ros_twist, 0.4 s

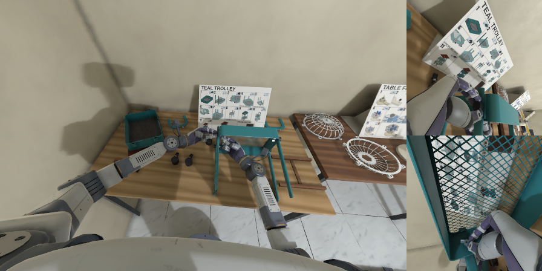R 578 -55 146, 29 84 45, 87 -5 -48, 0, tips 16 39 124, 17 53 126, 7 44 65, -10 43 57, -22 41 53. L 583 -10 162, -1 -100 0, -93 1 37, 14, tips 15 -31 124, 24 -60 126, 6 -60 125, -10 -43 56, -22 -42 51. Base. Head 5 49. Camera 128 7 677, 65 5 -76, 8 -100 0

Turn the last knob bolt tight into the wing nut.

right_twist: {linear: {x: 0.000, y: 0.000, z: 0.000}, angular: {x: 0.00, y: 0.00, z: 0.00}}
right_gripper: {position: 0.000}
right_thumb: {thumb_x: 0.000, thumb_y: 0.000, thumb_z: 0.000}
right_index: {index_x: 0.000, index_y: 0.000, index_z: 0.000}
right_middle: {middle_x: 0.000, middle_y: 0.000, middle_z: 0.000}
right_ring: {ring_x: 0.000, ring_y: 0.000, ring_z: 0.000}
right_little: {little_x: 0.000, little_y: 0.000, little_z: 0.000}
left_twist: {linear: {x: 0.001, y: 0.002, z: 0.001}, angular: {x: -0.01, y: -1.15, z: 0.00}}
left_gripper: {position: 0.001}
left_thumb: {thumb_x: 0.000, thumb_y: 0.000, thumb_z: 0.000}
left_index: {index_x: 0.000, index_y: 0.000, index_z: 0.000}
left_middle: {middle_x: 0.000, middle_y: 0.000, middle_z: 0.000}
left_ring: {ring_x: 0.000, ring_y: 0.000, ring_z: 0.000}
left_little: {little_x: 0.000, little_y: 0.000, little_z: 0.000}
cmd_vel: {linear: {x: 0.000, y: 0.000}, angular: {z: 0.000}}
head: {pan: 0.00, tilt: 0.00}
